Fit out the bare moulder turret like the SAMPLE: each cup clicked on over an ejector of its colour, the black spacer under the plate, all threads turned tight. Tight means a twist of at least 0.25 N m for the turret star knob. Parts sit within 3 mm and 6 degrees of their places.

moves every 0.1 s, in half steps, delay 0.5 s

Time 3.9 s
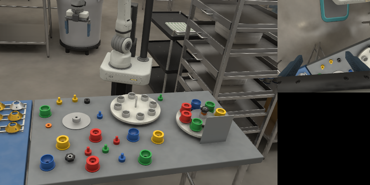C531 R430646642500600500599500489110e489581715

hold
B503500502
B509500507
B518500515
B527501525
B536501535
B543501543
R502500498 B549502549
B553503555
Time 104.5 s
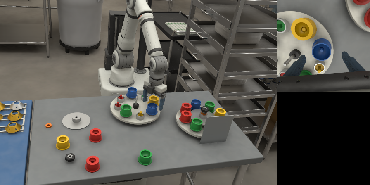C531 R538698558500600500576500435093e508587627

R486512390498484502500
R486516390500484502500
R486518390500482500500
R488520390498482500500
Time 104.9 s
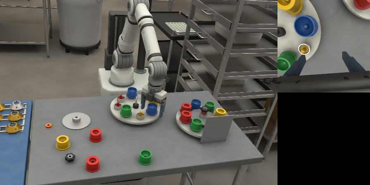C531 R536697537500600501583500445093e510594611

R488524392498484500500
R489528403498486500500
R488532415498488500500
R492530437498490500500
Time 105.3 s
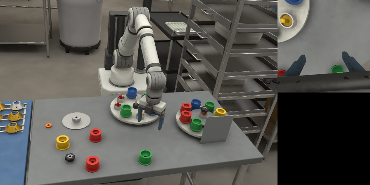C531 R533700515500600501589501455093e511605594

R495526461
R498518482498496500500
hold
hold
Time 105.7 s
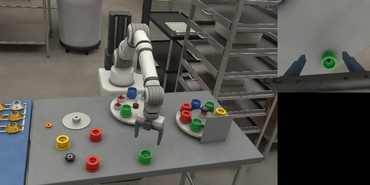C531 R531704496500600501593500464093e512617582

hold
hold
R502518498500500500460
R504534498500500500460
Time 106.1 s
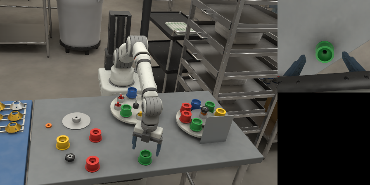C531 R530710487500600500595500469093e512627575

R502542498502500500460
R500532500500500500460
R500518500500500500465
hold
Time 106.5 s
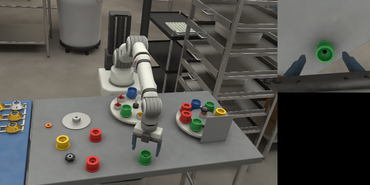C531 R530710487500600500595500469093e512627575

hold
hold
hold
R500496502
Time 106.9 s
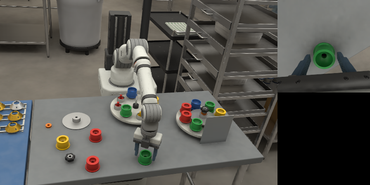C531 R530718486500600500595500469063e512630573

R499480508
R500462520500496500500
R500448548500488500500
R501442578500482500500
R501444599500476500500
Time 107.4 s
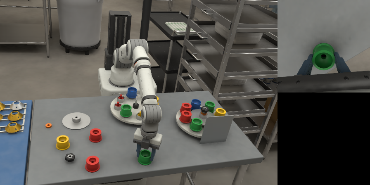C531 R530718486500600500595500469051e512630573

R502452607500474500500
R500462610502474500500
R500466612502474500500
R500468612502472500500
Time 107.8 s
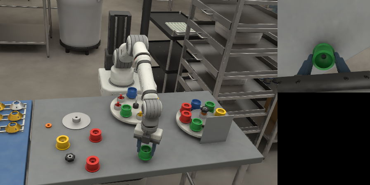C531 R530712490500600500596500473051e512624577

R502470613500472500500
R502474613502472500500
R502476615502472500500
R502478615502472500500
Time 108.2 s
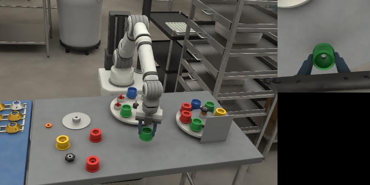C531 R530702514500600500600500492051e510602598

R500480614500472500500
R500484614502472500500
R502488615502472500500
R502490615502472500500
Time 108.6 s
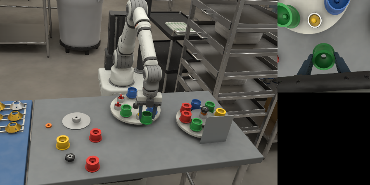C531 R530696536500600500599500511051e507591617

R502494617500472500500
R502500617502472500500
R502508613502472500500
R501518599502476500500
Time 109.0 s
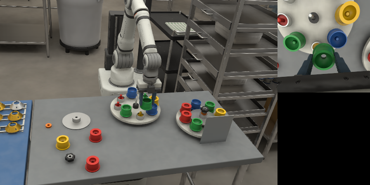C531 R530693559500600500595500530051e503584636

R501528580502480500500
R502530550502488500500
R500528526
R499516508500498500500
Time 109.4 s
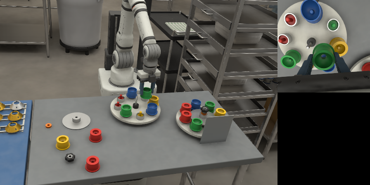C531 R530692580500600499589500546051e498582651

R500506502
hold
hold
R502506498
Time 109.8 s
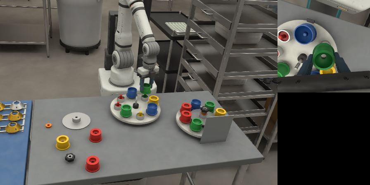C531 R531697597500600500581500558051e494581660

R504516498
R502532500
R500542500
R500542500
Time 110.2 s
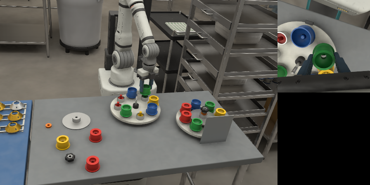C531 R530699597500600500581500559051e494581660

R500534498
R500510500
R502498500
R502496500
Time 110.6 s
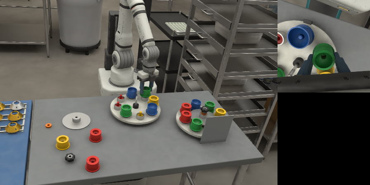C531 R531705597499600500581500559051e497581655

hold
hold
R500500500
hold
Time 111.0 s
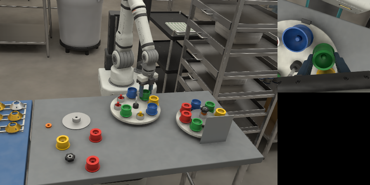C531 R531707597500600500581500559051e498581652

hold
hold
R500500500500500500540
R500500500500500500540
R502498500500500500540
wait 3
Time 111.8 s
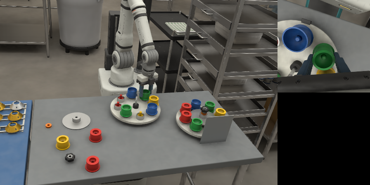C531 R531707597500600500581500559051e498581653

hold
hold
hold
R500482500
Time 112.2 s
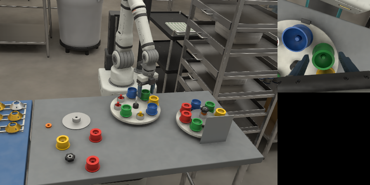C531 R531707597500600500581500559085e498581653

R498460500
R487442485500502500500
R475438466500506500500
R457450438500510500500
R441466418500512500500
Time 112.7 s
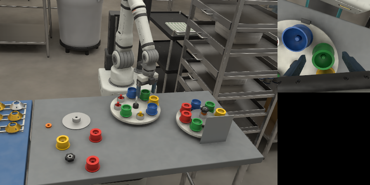C531 R531706597500600500581500559093e497581654

R430482405500514500500
R429494401500514502500
R429502401500514502500
R429508401500514502500
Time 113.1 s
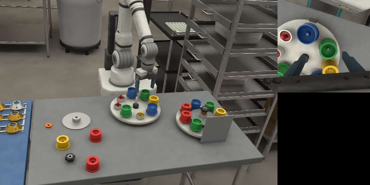C531 R527695591500600500583500556093e494581659

R427512401498514502500
R427516401498514502500
R428518403498514502500
R429522401500514502500
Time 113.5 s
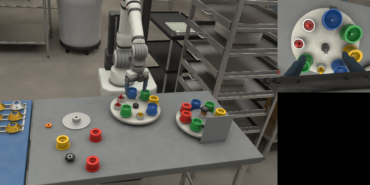C531 R513692572501600501588499548093e497582647

R429524401500516502500
R430528403498516500500
R430530405498514500500
R432534406498514502500
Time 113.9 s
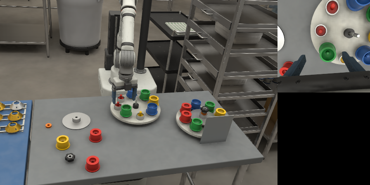C531 R498695552500600500592499539093e496585630

R438538412500512502500
R446542425500510502500
R463538446498508500500
R477532468
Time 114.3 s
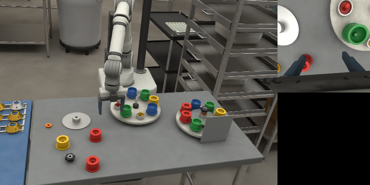C531 R484700533501600501596499529093e491592612

R491520487
R498508496
hold
hold
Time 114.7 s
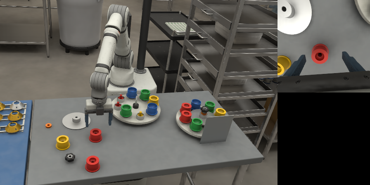C531 R474706519500600501597500523093e487600600

hold
R500518500500502500460
R502536500500502500460
R502542500500500500460
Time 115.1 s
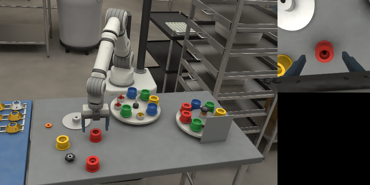C531 R472710516500600500598500521093e485603595

R500532500500500500460
R500518502500500500463
hold
hold
hold
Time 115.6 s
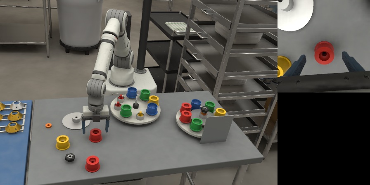C531 R472713516500600500598500520088e485605594

hold
R500496500
R501482506
R507464515500504500500
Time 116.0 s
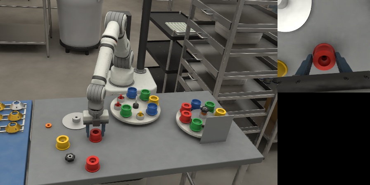C531 R473718516500600500598500521052e484606592

R517446540500508500500
R527438563500514500500
R533438581500518500500
R534442589500520500500
R536450592502520500500
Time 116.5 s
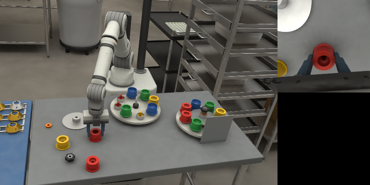C531 R473717516500600500598500521051e485606592

R540454594502520500500
R540460596502520500500
R539466598500522500500
R541474600500522498500
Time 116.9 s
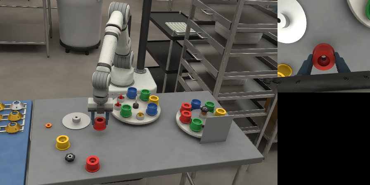C531 R478704529500600499599500510051e489593610

R541486598502522498500
R536504586502520498500
R528522567502516500500
R517530540
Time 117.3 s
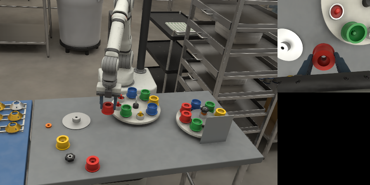C531 R486695548499600500600501496051e493585629

R506528519
R501518506
hold
hold
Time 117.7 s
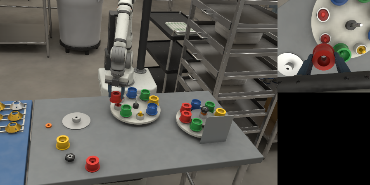C531 R493694567500600499598500482051e495582644

hold
R500508498500502500500
R502518498
R502532498
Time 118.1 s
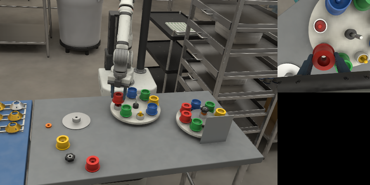C531 R495699570500600500598500480051e495582643

R502540498
R500542498
R500536500
R500510500
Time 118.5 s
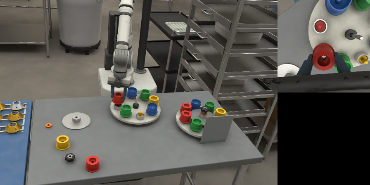C531 R495699570500600500598500479051e495582643

R500498500
R500496500
hold
hold
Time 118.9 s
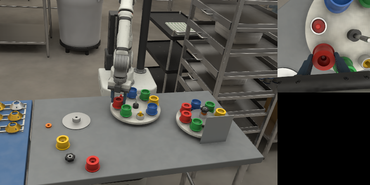C531 R495707570500600501598500479051e495583636

R500498500500500500540
R500498498500500500540
R500498498500500500540
R500500500500500500534
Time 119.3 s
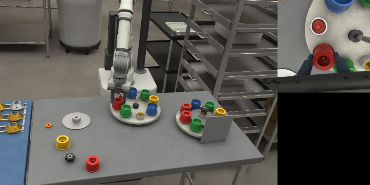C531 R495707570500600500598500479051e495583637

hold
hold
hold
hold
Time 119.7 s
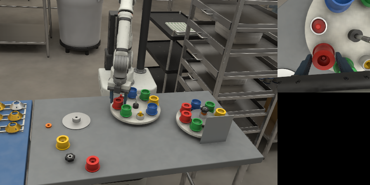C531 R495707570500600500598500479064e495583637

R500490500
R500472500
R496460496
R489456487500504500500
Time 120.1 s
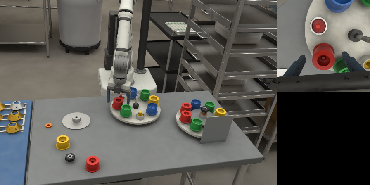C531 R495707570500600500598500479094e495583637

R473464465500508500500
R451474439500516500500
R437486422500520500500
R429494413502522500500
R429500413500522500500
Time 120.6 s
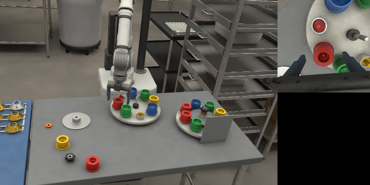C531 R495703570500600500598500479094e495583640

R428504411500522500500
R427506413500522502500
R430508411500522502500
R429510413498524502500
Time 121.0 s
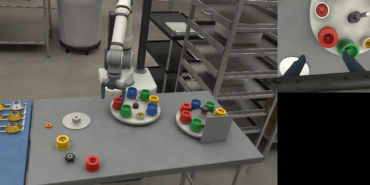C531 R486697559500600500595500470094e493584635

R429512413498524500500
R429516413498522500500
R431518414500522500500
R429520413500522502500
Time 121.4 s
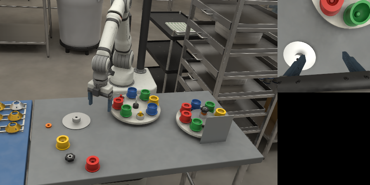C531 R470697540500600501589500454094e486591615

R431522414498522502500
R437528422498520502500
R444530433498516500500
R458530450500512500500
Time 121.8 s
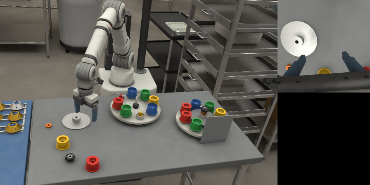C531 R458700524501600500581500442094e480598604

R475526468500508500500
R489520485
R496508496498502502500
hold
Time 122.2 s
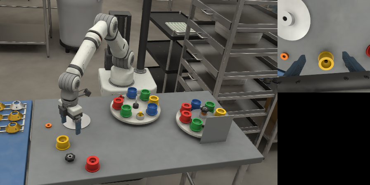C531 R443705506500600501571500429094e470615586

hold
hold
R500518500500500500460
R502534500500500500460
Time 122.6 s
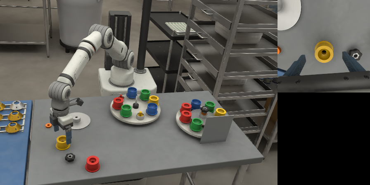C531 R438710500500600501567500426094e468621582

R502542500500500500460
R500534500500500500460
R500520502500500500466
hold
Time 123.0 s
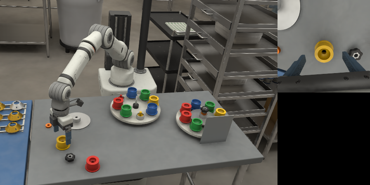C531 R438710500500600500567500426094e468621582

hold
hold
hold
R500496500
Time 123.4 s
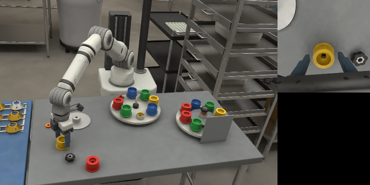C531 R439717500500600500567500426067e467623581

R508480505
R519464512
R544450528
R568448544
R586450552
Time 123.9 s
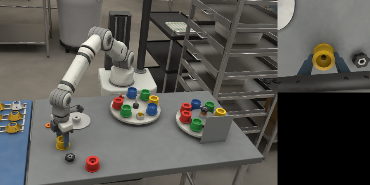C531 R438718500500600500567500426050e467623581

R593456557
R593464559
R595466559
R595468559
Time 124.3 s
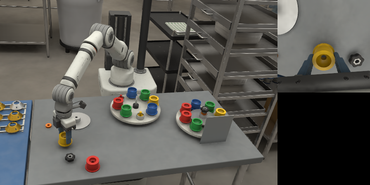C531 R442712502500600500567500425050e470618584

R595470559
R595474561
R597476561
R599478559
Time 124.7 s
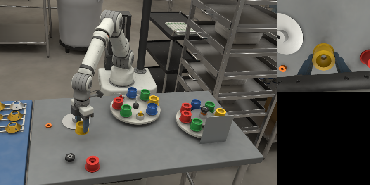C531 R462703515499600500567500426050e482602598

R599482559
R597484559
R597488561
R599494561
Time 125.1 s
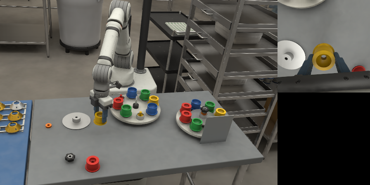C531 R482697526499600500567500426050e491593610

R597500559
R586510552
R570520542
R546526528
